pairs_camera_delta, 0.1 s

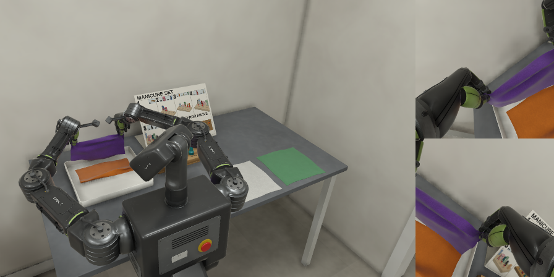R -416 -32 1583, -18 72 67, -54 -64 55, 0, tips 14 38 125, 21 52 125, 4 51 127, -13 46 122, -28 49 109. L -595 15 1482, -17 70 69, 43 69 -59, 0, tips 13 -39 124, 22 -50 126, 3 -50 126, -13 -47 122, -27 -49 110. Base. Camera 967, 5 -86 -51

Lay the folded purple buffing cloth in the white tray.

R: position x=-11 y=+7 z=+23 rotation rx=+4.1 ry=-1.4 rz=+2.7 thumb thumb_x=+3 thumb_y=+22 thumb_z=-9 index index_x=-1 index_y=-11 index_z=-5 middle middle_x=+1 middle_y=-9 middle_z=-5 ring ring_x=+0 ring_y=+0 ring_z=+0 little little_x=+0 little_y=+1 little_z=+0 | L: position x=-11 y=+7 z=+23 rotation rx=+4.6 ry=-1.5 rz=+2.0 thumb thumb_x=+5 thumb_y=-22 thumb_z=-9 index index_x=-2 index_y=+14 index_z=-6 middle middle_x=+1 middle_y=+6 middle_z=-3 ring ring_x=+0 ring_y=-1 ring_z=+0 little little_x=+0 little_y=+0 little_z=+0 | base forward=+0 left=+0 turn_left=+0.0
